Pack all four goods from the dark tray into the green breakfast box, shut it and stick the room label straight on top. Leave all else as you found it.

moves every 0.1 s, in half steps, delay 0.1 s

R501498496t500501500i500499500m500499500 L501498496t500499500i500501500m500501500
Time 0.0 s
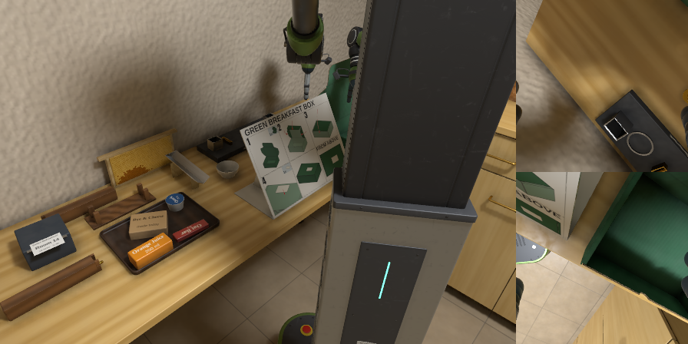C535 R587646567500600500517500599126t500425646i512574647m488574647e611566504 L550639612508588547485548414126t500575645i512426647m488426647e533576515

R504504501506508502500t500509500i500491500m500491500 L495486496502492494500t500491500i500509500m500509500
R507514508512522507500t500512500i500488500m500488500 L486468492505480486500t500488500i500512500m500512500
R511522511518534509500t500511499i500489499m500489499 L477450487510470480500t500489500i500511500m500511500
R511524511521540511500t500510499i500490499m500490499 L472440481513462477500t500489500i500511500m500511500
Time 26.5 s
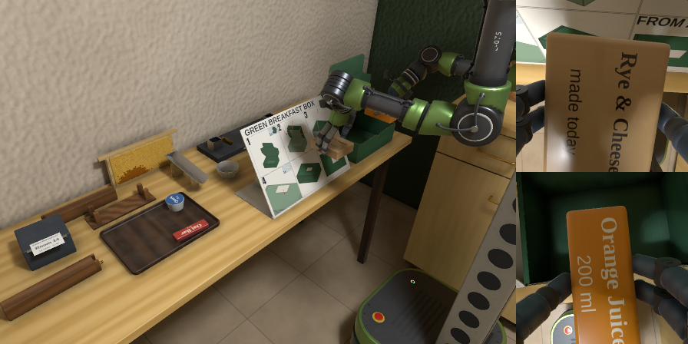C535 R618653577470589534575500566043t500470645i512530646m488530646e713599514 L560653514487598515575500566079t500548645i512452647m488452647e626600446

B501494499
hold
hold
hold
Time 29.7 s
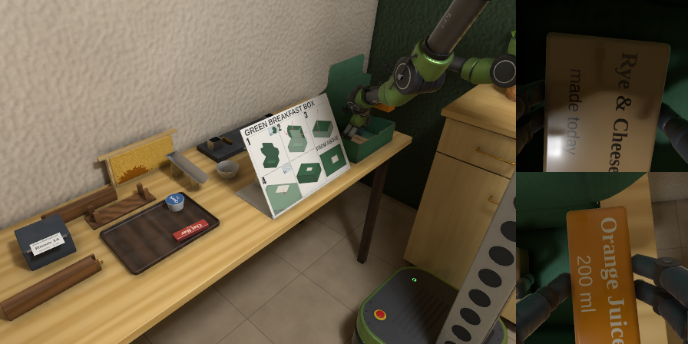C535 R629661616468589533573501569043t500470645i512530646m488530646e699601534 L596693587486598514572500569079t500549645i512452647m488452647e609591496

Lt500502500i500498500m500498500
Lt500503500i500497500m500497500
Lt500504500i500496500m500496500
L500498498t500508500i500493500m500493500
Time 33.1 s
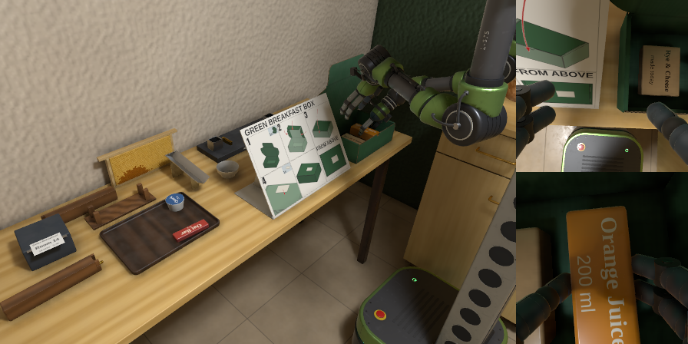C535 R614691603468589533573501569043t500470646i512530646m488530646e692600539 L578643549472590533575499566075t500546645i512454647m488454647e625600446

Rt500498499i500503500m500503500 L403532462
Rt500498500i500503500m500503500
Rt500497500i500504500m500504500 L478506490500500504500
Rt500492500i500508500m500508500
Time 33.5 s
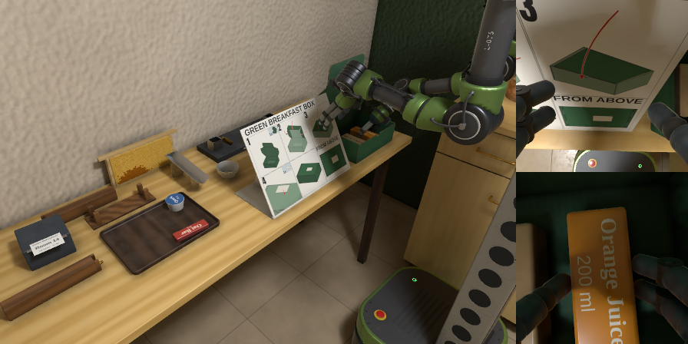C535 R613692603468589533573501569049t500467645i512533646m488533646e692600540 L563648544470588536575499566075t500547645i512454647m488454647e625600448

R502498498t500492500
hold
hold
hold
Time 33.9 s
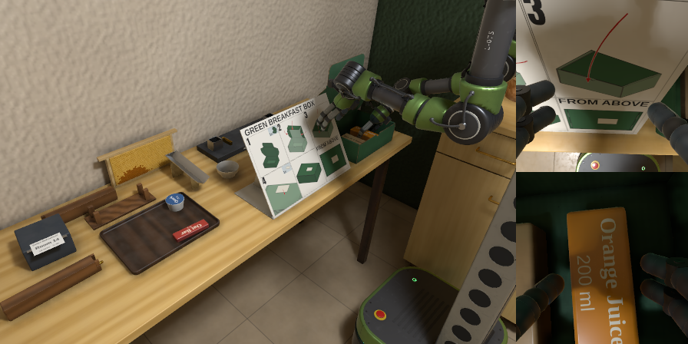C535 R614692603468589533573501569064t500459645i512540646m488540646e692600540 L563648544469588535575500566075t500547645i512454647m488454647e625600448

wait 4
R500498500 L502500498
hold
hold
R488502516
R479504534
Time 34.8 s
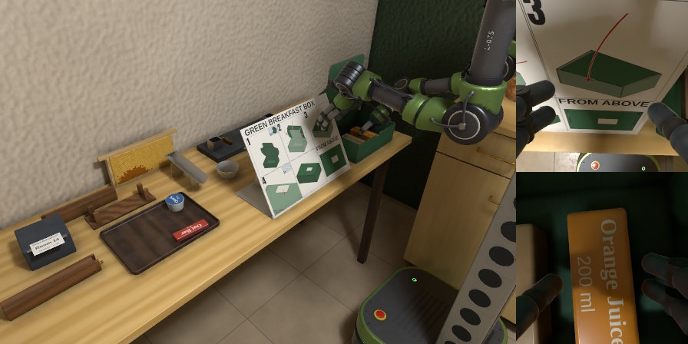C535 R613692603468589533573500569064t500459645i512540646m488540646e692599540 L563648543469588535575500566075t500547645i512454647m488454647e625600448

R481506544
R493504544
R509502538
R521500532
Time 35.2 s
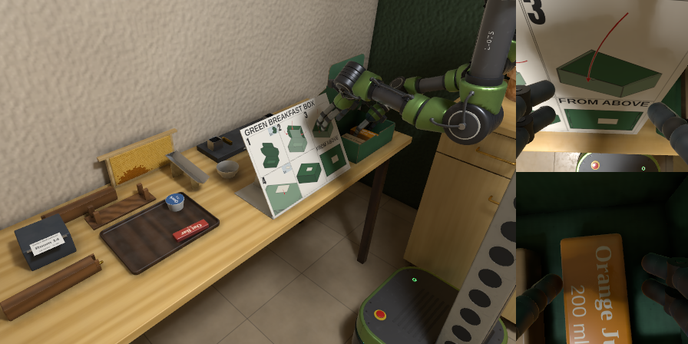C535 R611693610468589533573501569064t500459645i512540646m488540646e687598547 L563648544469588535575500566075t500547645i512454647m488454647e625600448

R527498532
R528496526
R522482514
R512462500
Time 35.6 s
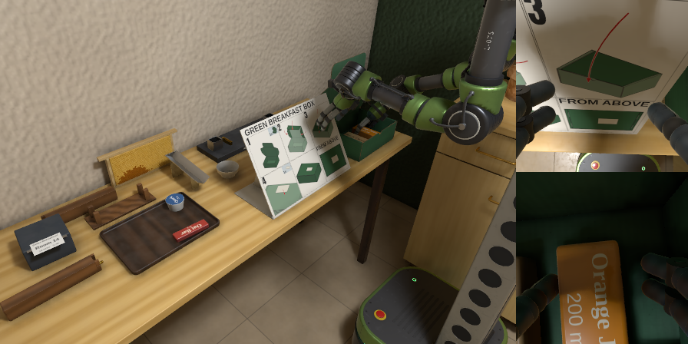C535 R614693614468589533573500569064t500459645i512540646m488540646e687597548 L563648543469588535575500566075t500547645i512454647m488454647e625600448

R508430488i500502500
R508402480
R508382474i500501500
R507376466502500500500t500496500i500504500m500504500
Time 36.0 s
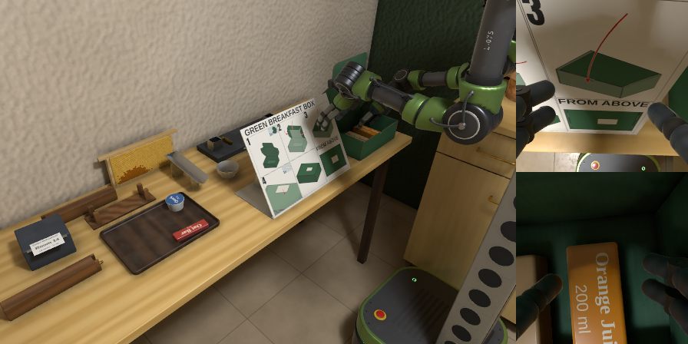C535 R616683613468589533573501569065t500459645i512541646m488540646e693600541 L563648544469588535575500566075t500547645i512454647m488454647e625600448

R501386448504500504500t500495500i500505500m500505500
R493400426506502506500
R484416404508502508500i500502500
R478428388510504510500
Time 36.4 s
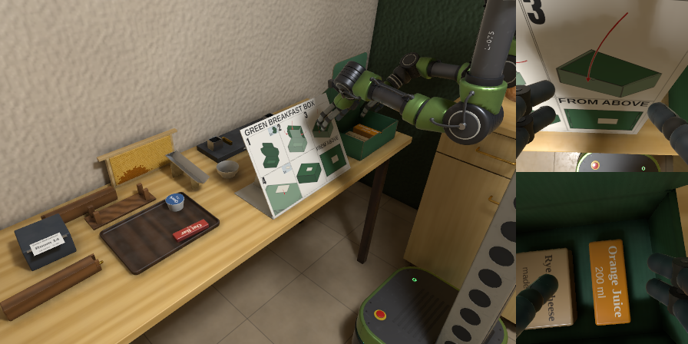C535 R615666605467588535573500568074t500454645i512545646m488544646e700601530 L563648543469588535575500566075t500547645i512454647m488454647e625600448

R476434380512504512500
R476436376514504512500
R476436376514502512500
R478440382512502512500
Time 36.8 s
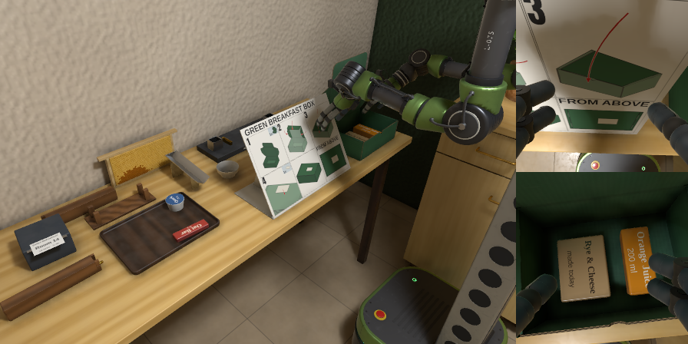C535 R612655587464584541575499567074t500454645i512545646m488545646e712600520 L563648543469588535575500566075t500547645i512454647m488454647e625600448

R482454412
hold
R498488478502500504500
hold
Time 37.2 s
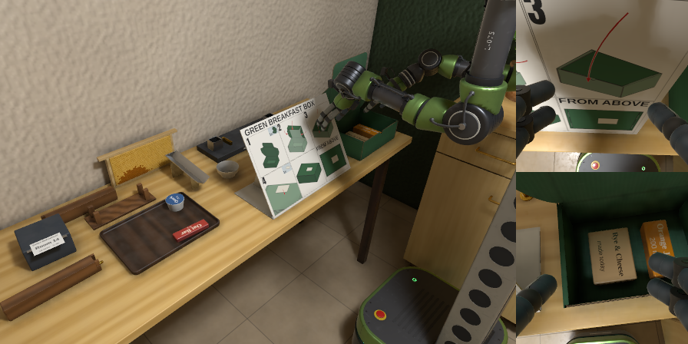C535 R609648574461580545575499566074t500454645i512545646m488545646e719599519 L563648543469588535575500566075t500547645i512454647m488454647e625600448

hold
hold
hold
L502498498 B499505502
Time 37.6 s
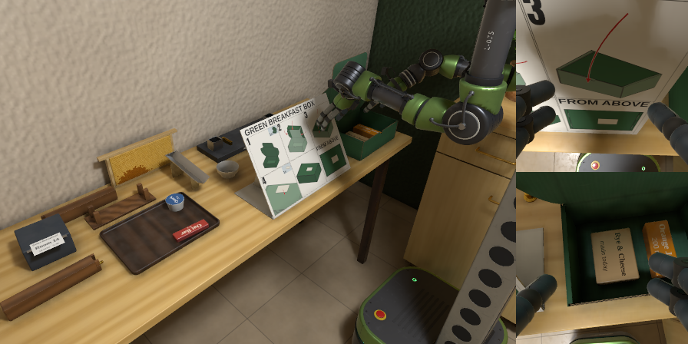C535 R609648574460580546575500566074t500454645i512545646m488545646e719598518 L563648543469588535575500566075t500547645i512454647m488454647e625600448

B498513506
B497522511
B496530515
B494539519
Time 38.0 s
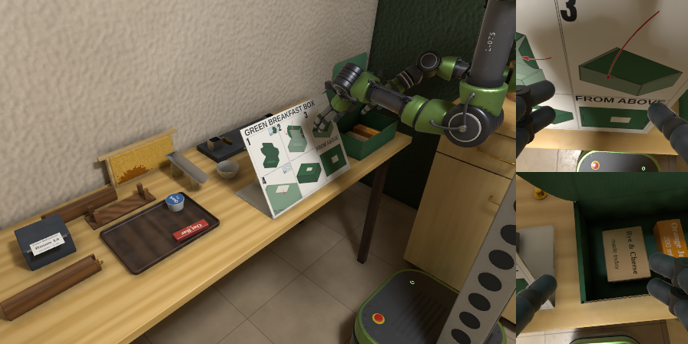C535 R602648567459580544573500568074t500454645i512545646m488545646e713598514 L556648535467588534573501568075t500547645i512454647m488454647e621600441

R496498494500500500500 B492547522
B491553526
R500498496 B491558529
B490563531
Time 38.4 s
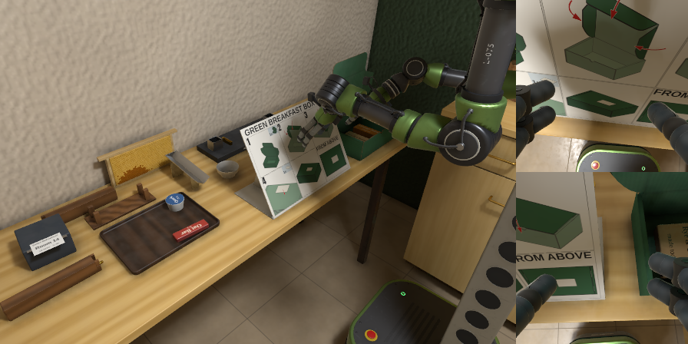C535 R581648544456580541568500573074t500454645i512545646m488545646e697598499 L538648508465588532568501573075t500547645i512454647m488454647e610600420

B489566532
B488568533
B488568533
B488568533
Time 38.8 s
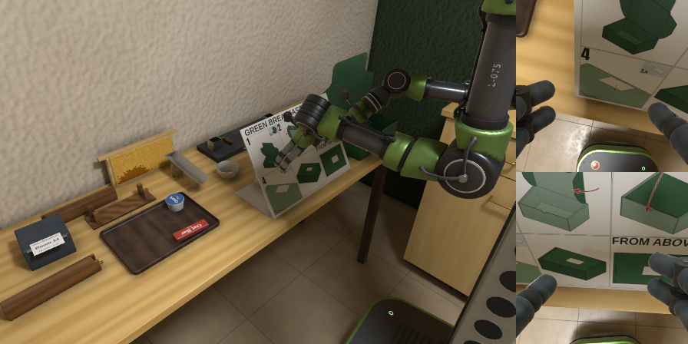C535 R557648512452580537561500579074t500454645i512545646m488545646e677598479 L518648473463588528561500579075t500547645i512454647m488454647e598600392

B489565532
B490562531
B491558529
B491552526
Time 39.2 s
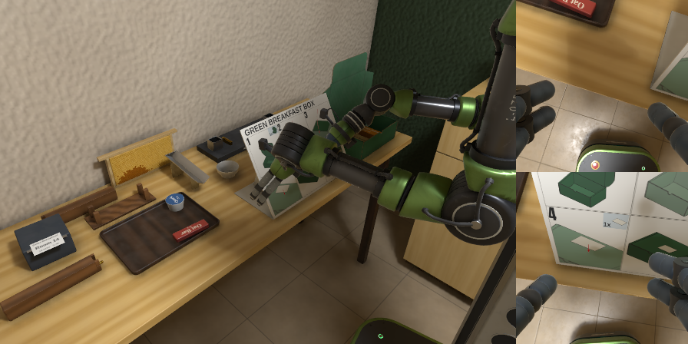C535 R538648480449580532553500585074t500454645i512545646m488545646e660598458 L503648438460588525554500584075t500547645i512454647m488454647e590600364

B493545522
B494538518
B496530514
B496521510
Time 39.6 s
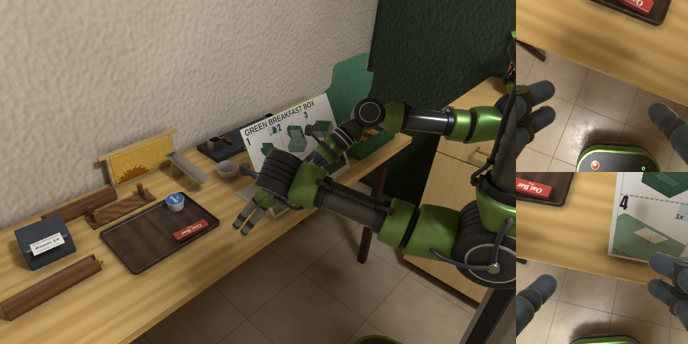C535 R528648461448580530549500587074t500454645i512545646m488545646e652598447 L495648417459588523549500587075t500547645i512454647m488454647e586600350

B498512506
B501504503
B508500502
B517499502
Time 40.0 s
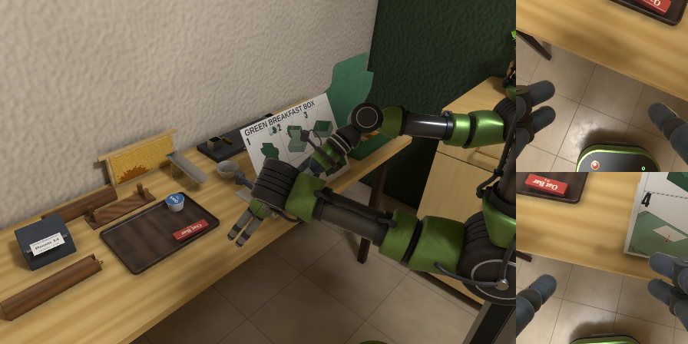C535 R525648456447580529547500588074t500454645i512545646m488545646e648598442 L493648411458588522548500588075t500547645i512454647m488454647e584600344

B528499503
B537499505
B544499506
B551499507
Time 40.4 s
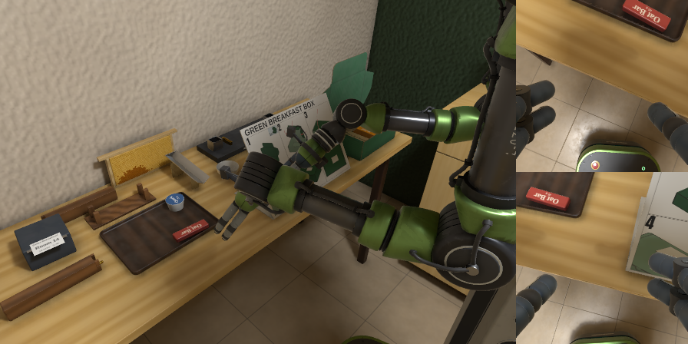C535 R512648462446580528546500589074t500454645i512545646m488545646e635599450 L480648417458588522546500589075t500547645i512454647m488454647e572600351

B556499508
B560499509
B561499509
B562499509
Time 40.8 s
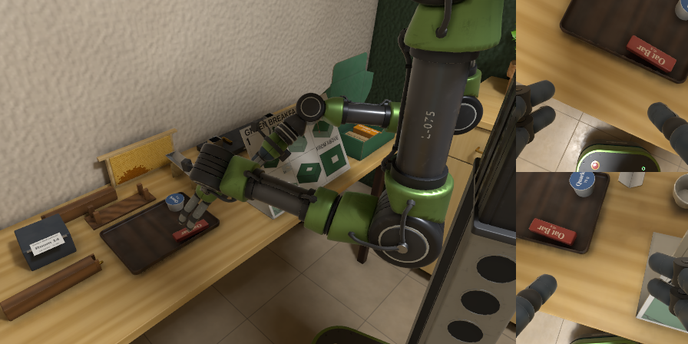C535 R489648471446580527544500590074t500454645i512545646m488545646e612599462 L458648425458588520544500590075t500547645i512454647m488454647e552600361

B560498508
B557498508
B553499507
B547499507
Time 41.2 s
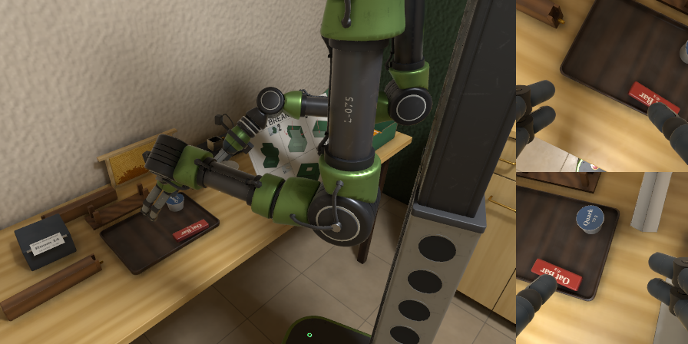C535 R465649480445580525542500591074t500454645i512545646m488545646e589598474 L436648434457588519542500591075t500547645i512454647m488454647e532600372

B539499506
B531499505
B522500503
B512500501
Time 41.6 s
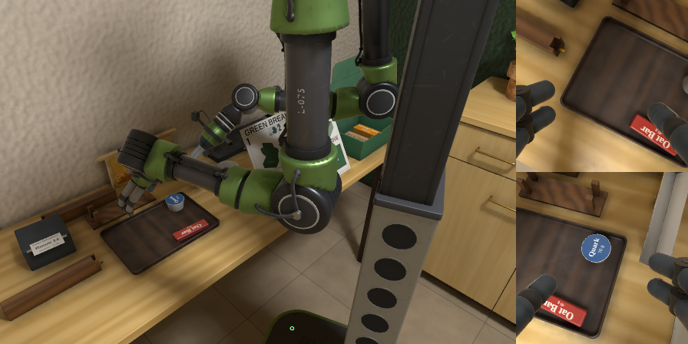C535 R452649485445580524541500591074t500454645i512545646m488545646e577598480 L423648438457588519541500591075t500547645i512454647m488454647e520600377

hold
hold
hold
hold
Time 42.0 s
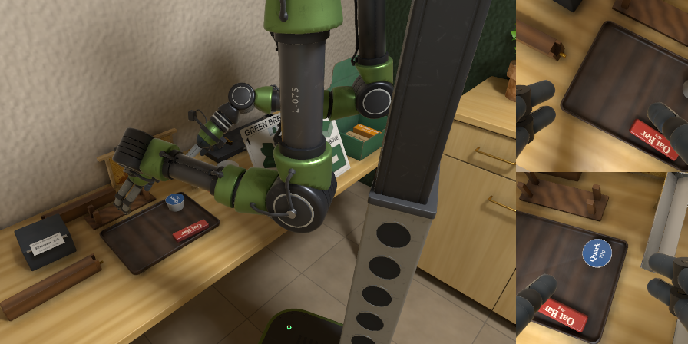C535 R452648485445580525541500591074t500454645i512545646m488545646e576598481 L423648438457588519541500591075t500547645i512454647m488454647e519600377

hold
hold
hold
hold
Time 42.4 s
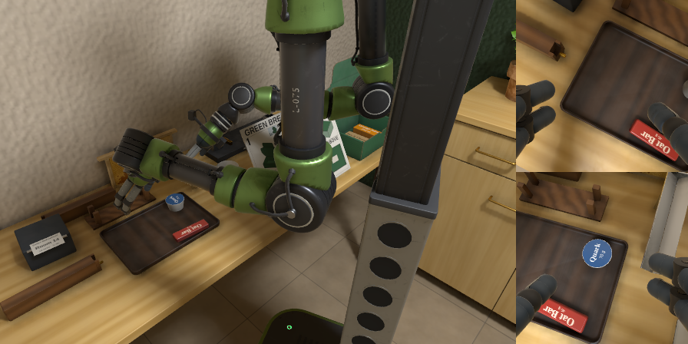C535 R451648485445580524541500591074t500454645i512545646m488545646e575599480 L422648438457588519541500591075t500547645i512454647m488454647e519600378

hold
R505508519500490491500t500505500i500495500m500495500 L511518540498492495500
R504520541498480480500t500513500i500488500m500488500 L518540580497482488500
R504528561497474472500i500488500m500488500 L521558616496476483500
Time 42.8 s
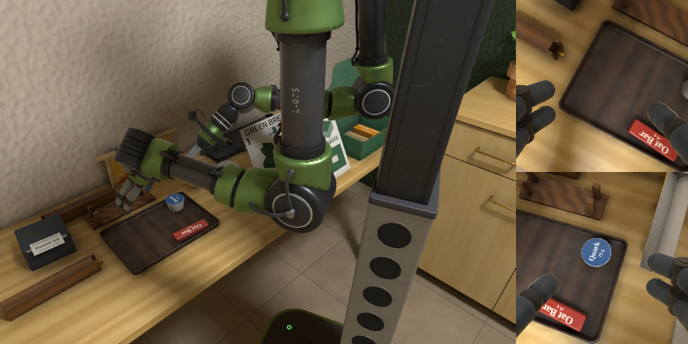C535 R452649487447582522537499593064t500459645i512541646m488540646e573599480 L423650442458589517538500593075t500547645i512454647m488454647e517600378

R503530567496470470500t500504500i500497500m500497500 L524564630497472481500
R505532568495468467500t500502500i500498500m500498500 L524566635497472481500
R508532567495468467500t500503500i500498500m500497500 L528566637498470480500
R508532567496468465500t500510498i500492499m500492499 L530566635498470480500
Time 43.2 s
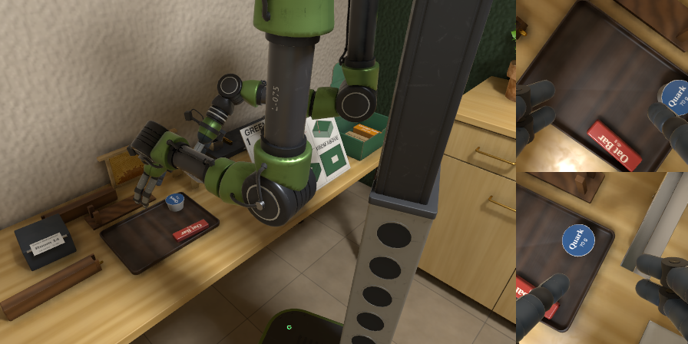C535 R452655497458590512521496598052t500466645i512535646m488534646e561601480 L427661462466594509523500597075t500547645i512454647m488454647e507601384

R510530568497468466500t500502500i500499500m500499500 L531564634498470480500
R508530567497468466500t500498500i500499500m500501500 L529564633498472480500
R508530567497468468500t500496501m500502501 L525562627497472481500
R506532566495468467500 L520544594497480486500
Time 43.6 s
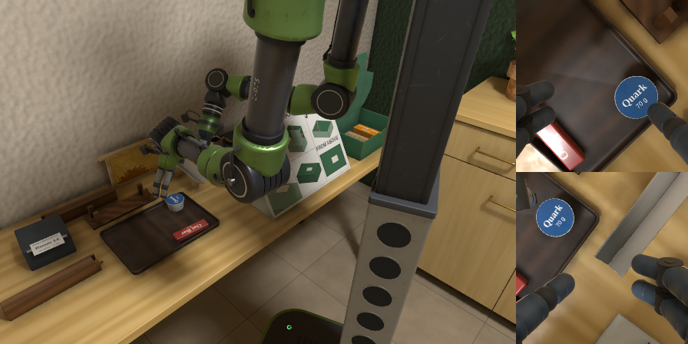C535 R454660506471596506505496600047t500468645i512532646m488532646e551601484 L430670480474597503509500600075t500547645i512454647m488454647e499599394

R505530563497470468500 L514524554
R504520545498478475500
L505500504
hold
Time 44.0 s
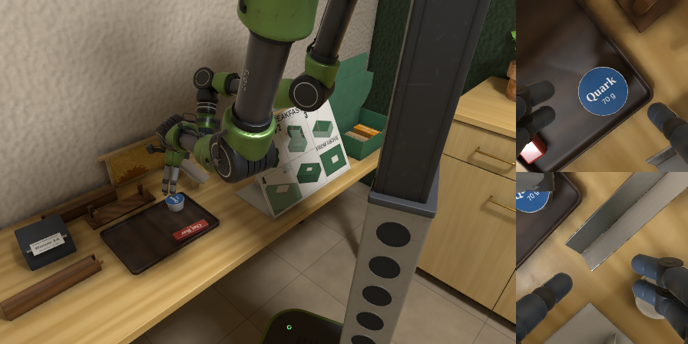C535 R454664516487599500489498599048t500467645i512532646m488532647e536598492 L432675490479598500502501600075t500547645i512454647m488454647e493596405

hold
hold
hold
hold
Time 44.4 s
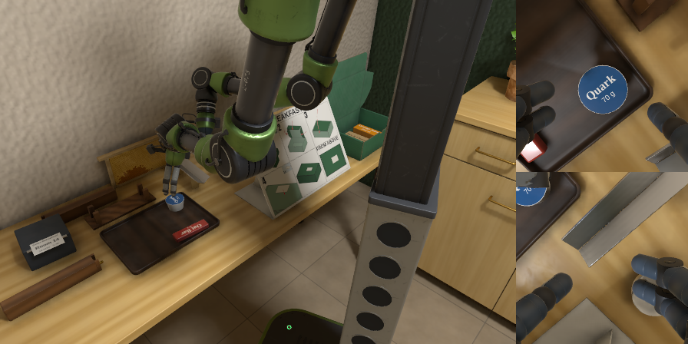C535 R455664516488599500488498599048t500467645i512532646m488532647e535598493 L433675490479598500502500600075t500547645i512454647m488454647e493596405

hold
L499500497
L497500497
hold
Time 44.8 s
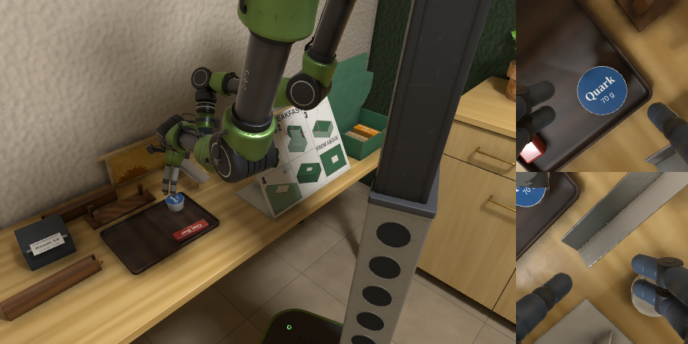C535 R455665516488599500488498599048t500467645i512532646m488532647e535598493 L432675490479598500502500600075t500547645i512454647m488454647e493596405

hold
hold
hold
R498500499 L501524498
R498500499500498500500 L501548498502500501500
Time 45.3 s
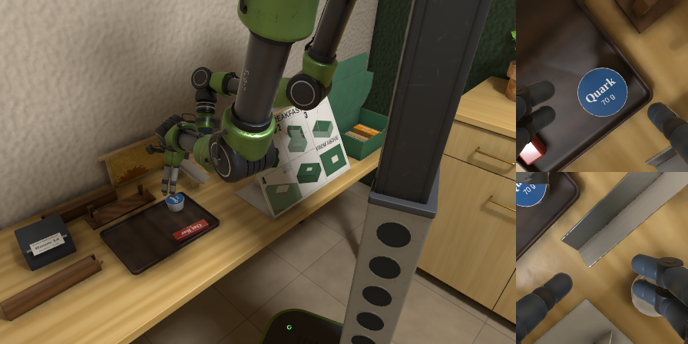C535 R455665516488599500488498599048t500467645i512532646m488532647e535598493 L432676490479598500502500600075t500547645i512454647m488454647e492596405

L503566497
L503568499
L501560498
L501552498
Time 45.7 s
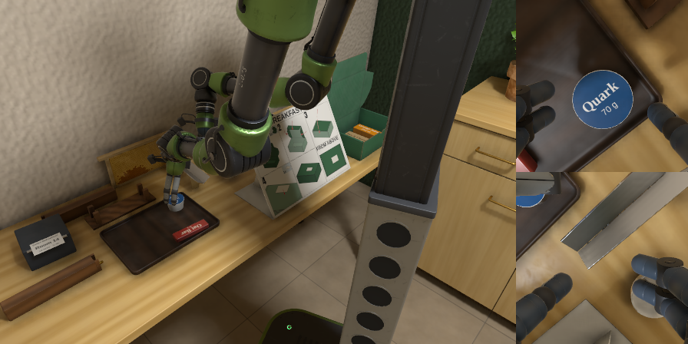C535 R454665516488599500488498599048t500467645i512532646m488532647e535598493 L432686490479598501502500600075t500547645i512454647m488454647e490594409

L502546496
L503540497
L502528496
hold
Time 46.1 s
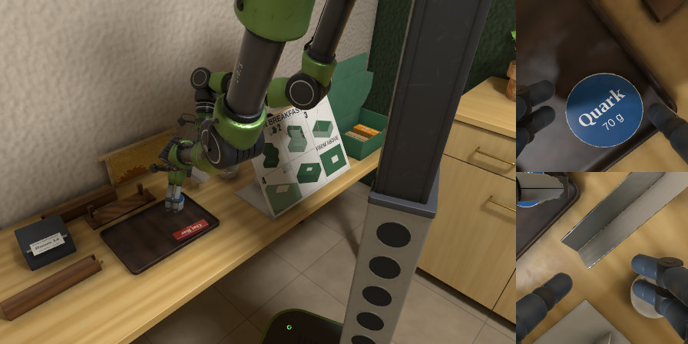C535 R454665516488599500488498599048t500467645i512532646m488532647e535598493 L432692490479598501502500600075t500547645i512454647m488454647e488593412

L501506498
Lt500495500i500504500m500504500
Lt500487500i500512500m500512500
Li500512500m500512500
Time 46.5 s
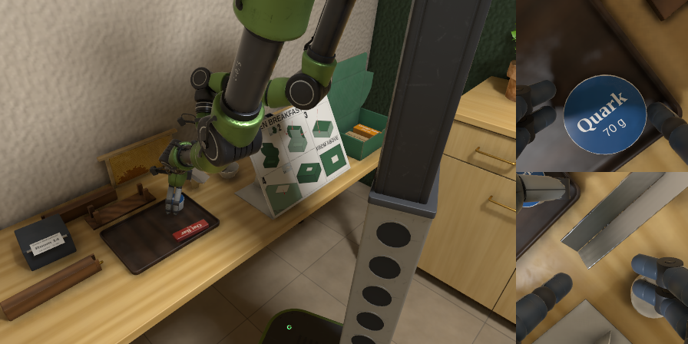C535 R454665516488599500488498599048t500467645i512532646m488532647e535598493 L432694490479598501502500600066t500541645i512459647m488458647e486592413

Lt500488500i500512500m500512500
Lt500490500i500512500m500512500
Lt500496499i500503499m500503499
Lt500491498i500506499m500506499
Lt500485495i500510497m500510497
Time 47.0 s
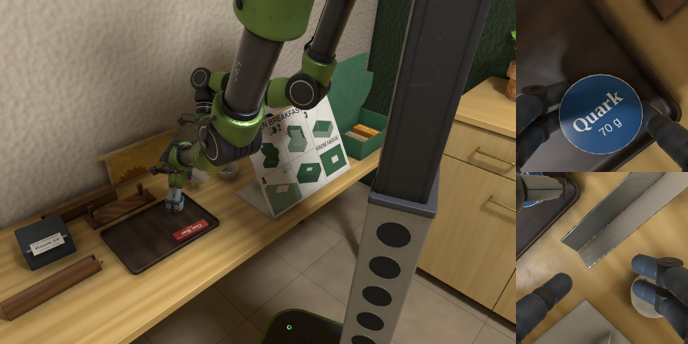C535 R454665516488599500488498599048t500467645i512532646m488532647e535598493 L432694490479598501502500600049t500533646i512467647m488467647e486592413

Lt500485496
Lt500485496i500513497m500513497
hold
L503484499
L503464499
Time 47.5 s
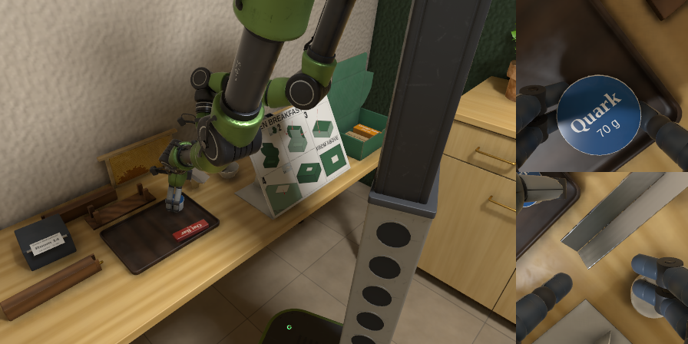C535 R454665516488599500488498599048t500467645i512532646m488532647e535598493 L432694490479598501502500600047t500531644i512467646m488467646e487592413

L503432499
L501406494
L502392481500502500500
L500394461500506500500
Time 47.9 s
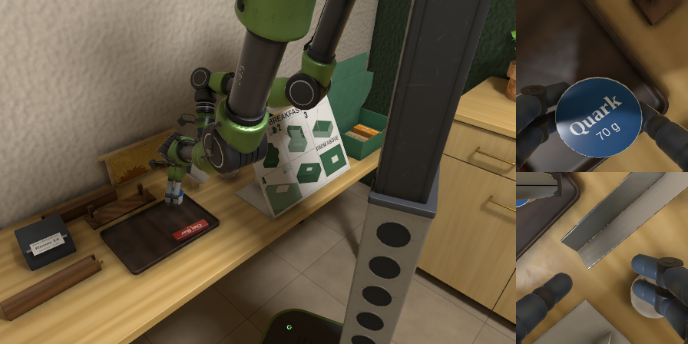C535 R454665516488599500488498599048t500467645i512532646m488532647e535598493 L432686490479598501503499600046t500531644i512468646m488468646e490594409

L498408429500512500500
R500500491500498500500 L498424399500518500500
R492508459498488499500 L498438375498522499500
R482518420499476497500 L498446359498524499500
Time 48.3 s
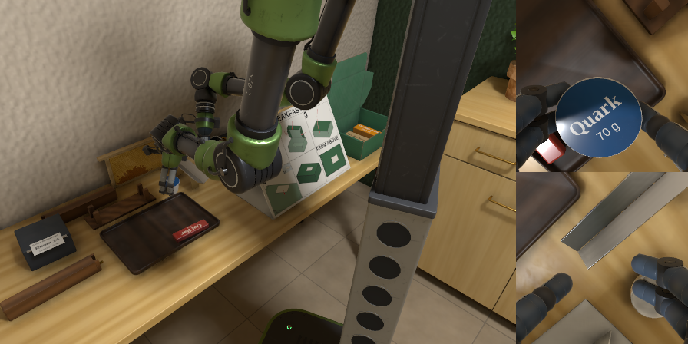C535 R454665516488599500487499599048t500467645i512532646m488532647e535598493 L432670479479598503509499600046t500531644i512468646m488468646e499599394

R476526389499468497500 L497450352500526500500
R474530375502464496500 L498452351500528500500
R476530371502462496500 L498452351500528500500
R476530371501460498500 L498452351498528499500
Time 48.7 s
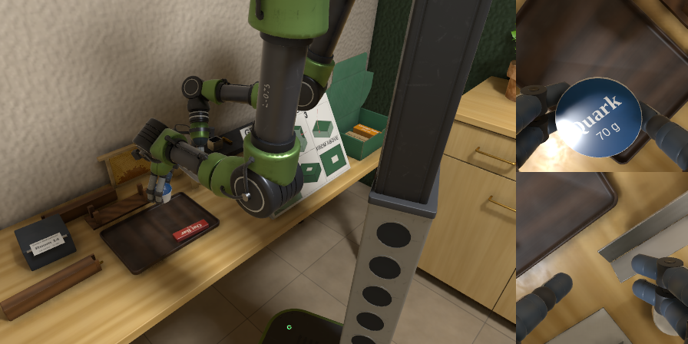C535 R451669500490599498471499596048t500467645i512532646m488532647e531597490 L431662457480598506523499597046t500531644i512468646m488468646e508601383

R475530373499460497500 L498452351498528499500
R473530372499460497500 L496454359498526499500
R473530372500460496500 L497466396500520500500
R475528378500462496500 L500482439
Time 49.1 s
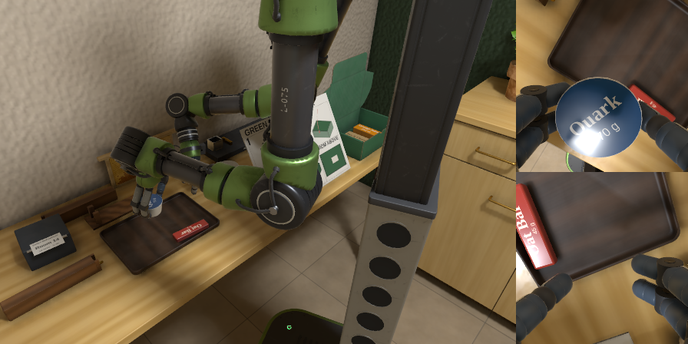C535 R446674480492600497451499587048t500467645i512532646m488532647e524595486 L430655435481598509537499593046t500531644i512468646m488468646e515601379

R483520410499472497500
L501498492
L501498498497500501500
R502500495
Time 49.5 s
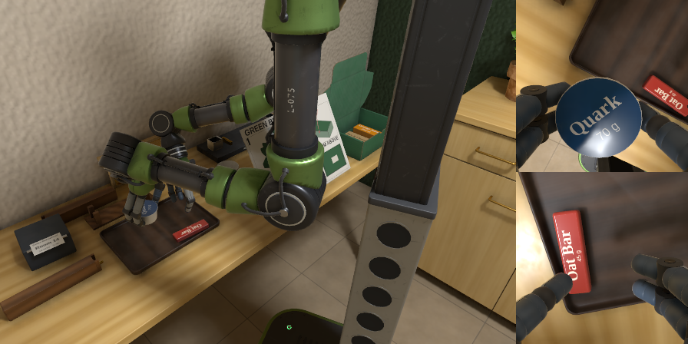C535 R443677467495600496440500580048t500467645i512532646m488532647e518593482 L430653429481598510540499592046t500531644i512468646m488468646e515601379

hold
L504498502
hold
hold
